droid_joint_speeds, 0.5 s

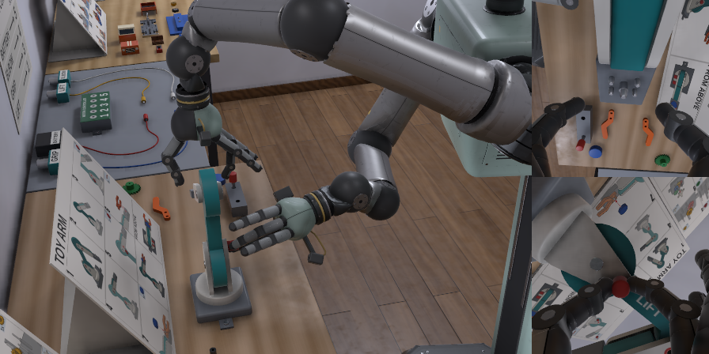R joints 28 5 -83 107 61 -42 -44, 524 171 118, 90 41 -17, -18 68 71, 10, tips 0 -15 143, 23 78 145, 0 13 146, -23 78 145. L joints 119 3 -120 74 -74 36 -10, 590 34 181, -1 4 -100, 98 20 -1, 70, tips 0 44 143, 23 -102 129, 0 -43 145, -23 -103 129. Torso joints 664. Base. Camera 442 1162 876, 2 -85 -53, -100 0 -4

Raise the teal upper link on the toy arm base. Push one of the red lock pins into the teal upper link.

[0.00, 0.00, 0.00, 0.00, 0.00, 0.00, 0.00, 1.00, 0.000, -0.012, 0.008, 0.000, 0.000, 0.000, 0.000, 0.016, 0.014, 0.000, 0.000, 0.000, -0.01, 0.00, 0.00, 0.00, 0.00, -0.01, 0.00, 0.45, 0.000, 0.000, 0.000, 0.000, 0.000, 0.000, 0.000, 0.000, 0.000, 0.000, 0.000, 0.000, 0.000, 0.000, 0.000, 0.000]
